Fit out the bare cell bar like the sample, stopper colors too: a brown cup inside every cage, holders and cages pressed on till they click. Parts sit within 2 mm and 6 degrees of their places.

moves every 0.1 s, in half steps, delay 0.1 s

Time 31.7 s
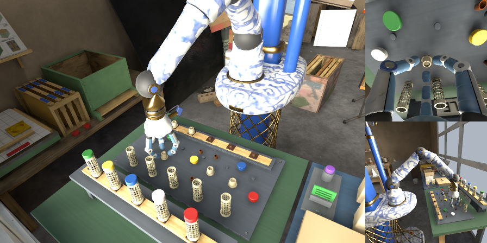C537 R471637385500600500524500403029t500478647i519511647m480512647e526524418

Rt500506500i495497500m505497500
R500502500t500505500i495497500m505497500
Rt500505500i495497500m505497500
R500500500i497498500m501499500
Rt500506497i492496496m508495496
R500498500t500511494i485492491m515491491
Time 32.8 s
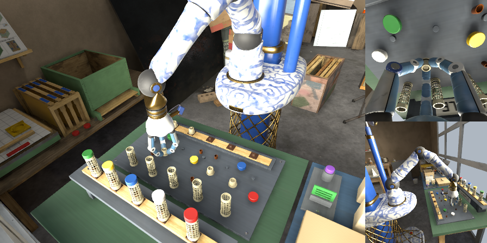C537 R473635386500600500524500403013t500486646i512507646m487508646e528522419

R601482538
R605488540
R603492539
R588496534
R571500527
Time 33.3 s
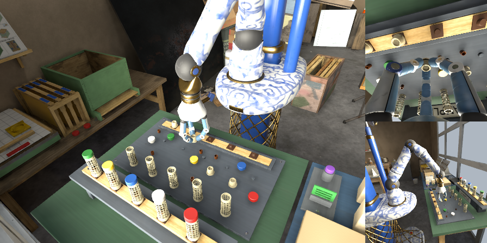C537 R500630396499600499524499403013t500486646i512507646m487508646e544508430

R541502515
hold
hold
hold
R508506507
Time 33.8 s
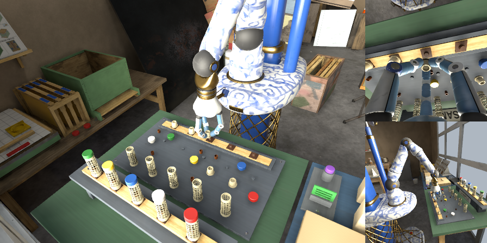C537 R509631399500600500524500403013t500486646i512507646m487508646e548505433

R515512512501500503500
R511514510
R505512504
R500512500
R500514500
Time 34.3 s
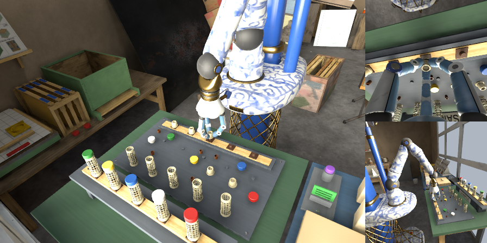C537 R511633401499600500524501403013t500486646i512507646m487508646e548505432

R499514502
R499514502i482491489m518488488
R500514500
R500516500
hold
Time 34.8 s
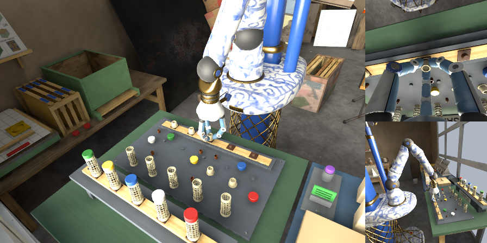C537 R511636401499600500524501403013t500486646i512507646m487508646e547507431

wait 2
R500504500t500507496i491495495m510494495
R500500500t500499500i499500500m501500500
Ri501500500m499500500
Rt500499500i501501500m499501500
Rt500498500i501501500m499501500
R500498500t500497500i502501500m498501500
R500486500t500492500i508504500m493504500
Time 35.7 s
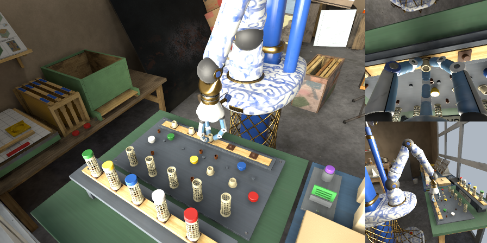C537 R511637401499600500524501403018t500483646i514508646m484509646e547507430

R500472500499500497500i507504500
R499466502m496502500
R499468496e514488515
R497476467e515502495
R494484439e511516474
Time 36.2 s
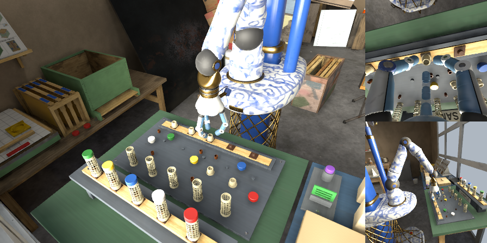C537 R511630401500600500524500403033t500475646i521512646m478512646e549504435

R490496420
R492504410
R491510406
R491514406
R491516418
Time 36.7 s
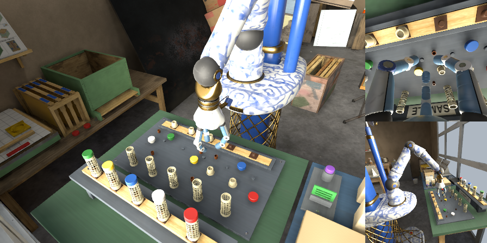C537 R509629380500600501524501403034t500475646i522512646m478512646e550512423

R493514436
R498508465
R500502487
hold
hold
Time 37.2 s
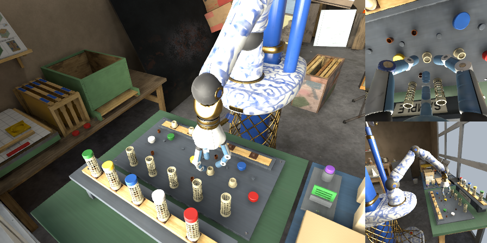C537 R508632366500600501524500403034t500475646i522512646m478512646e549520415

R502520501t500502500i498499500m502499500
R502540501t500504500i496498500m504498500
R502538501t500504500m504498500
R502522501t500504500i496498500m504498500
R499510502t500504500i496498500m504498500
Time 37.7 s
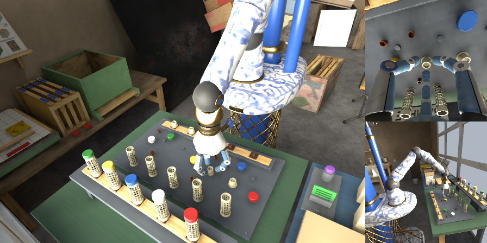C537 R509638366500600500524500403027t500479646i519511646m481511646e548522413

Rt500504500i496498500m504498500e506504496
R500500500t500504500i496498500m504497500
Rt500504500i496498500m504497500
Rt500504500i501500500m501500500
R500496500t500503498i495497497m505497497
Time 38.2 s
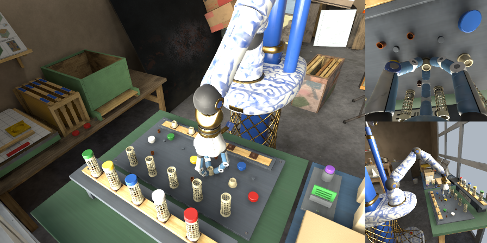C537 R509639366500600500524500403017t500484647i515509647m486508647e548523412

R500486500t500508496i488493493m512493493
R502474505t500513493i481489489m519489488
R522470529t500513493i481490489
R542474555t500513493
R555474573
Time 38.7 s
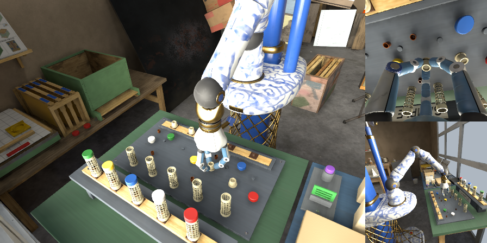C537 R510635368500600500524500403014t500486646i513507646m487507646e550519416

R561476579
R557486571
R547498559
R526502533
hold
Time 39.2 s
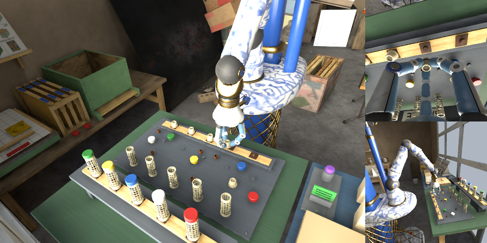C537 R525631387500600499524499403013t500486646i513508646m487507646e557507430

hold
hold
R506506506
R510512512501500503500
R509514510
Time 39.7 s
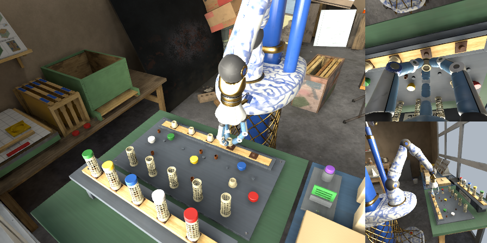C537 R526631389500600500524500403013t500486646i513508646m487507646e557506431

R505514504
R502514501e504508489
R500512500e503508491
R500512500m519491489e501506492
R500514500
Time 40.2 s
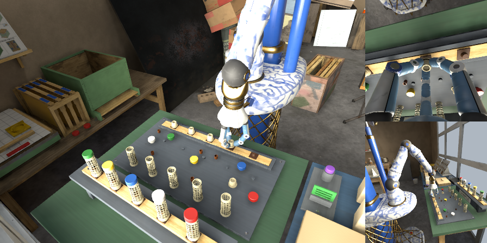C537 R528635390499600501524501403013t500486645i513508646m487507646e558508429

R500514500
R500516500
hold
hold
hold
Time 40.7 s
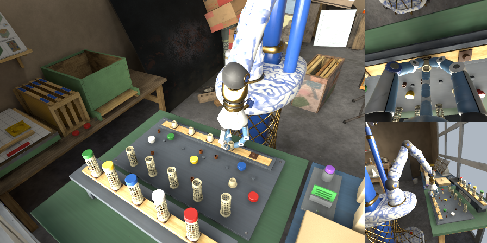C537 R528637390499600500524500403013t500486645i513507645m487507646e558509427

R500504500t500506497i491495495m510495495
R500500500t500501500i499500500m501500500
Rt500499500i501500500m499500500
Rt500499500i501501500m499501500
Rt500498500i501501500m499501500
R500498500t500498500i502501500m498501500
R499486502t500492500i507504500m493504500
R499472502499500497500i506504500m494504500
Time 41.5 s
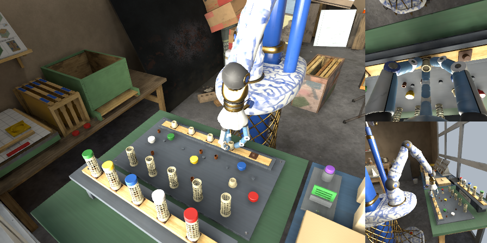C537 R528637390499600500524501403019t500483646i516509646m484508646e558508428

R500466500
R498468493t500498501i502501501
R497476467
R492484438
R490496416
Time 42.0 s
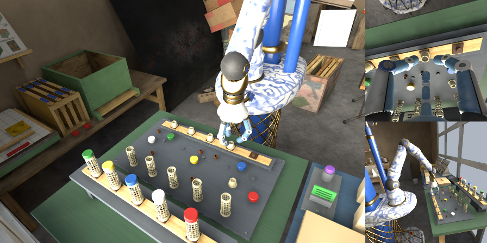C537 R528629387500600500524500403034t500475647i522512647m478512646e558506432

R489504407
R488510402e503552439
R489514405
R492514416
R491512435t500499500
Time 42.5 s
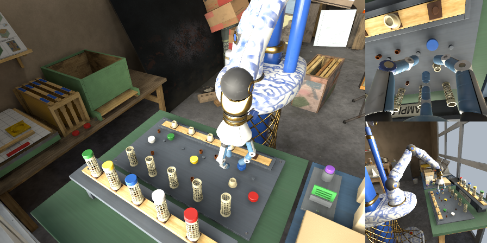C537 R525630363500600501524501403034t500475647i522512647m478512646e559518417

R496508464
hold
hold
R500500500
R500504500t500504500i497499500m502499500
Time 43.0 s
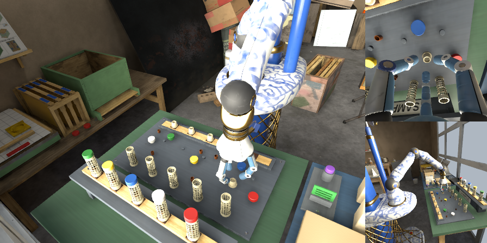C537 R524632354500600500524500403034t500474647i522512647m478512646e557523412

R500520500t500506500i495498500m504498500
R502536501t500506500i495497500
R502536501t500506500i495497500m504498500
R502524501t500506500i495497500m504498500
Rt500506500i495497500m504498500
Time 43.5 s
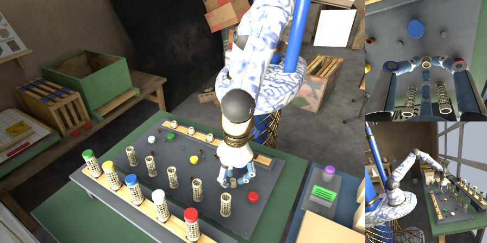C537 R524638354500600500524500403023t500481647i517510647m482510646e557526410

Rt500506500i495497500m504498500
Rt500502499i498499499m501499499
Rt500507496i491495494m508495495
Rt500512493i484491490m515491491
Rt500515492i481489488m519489489
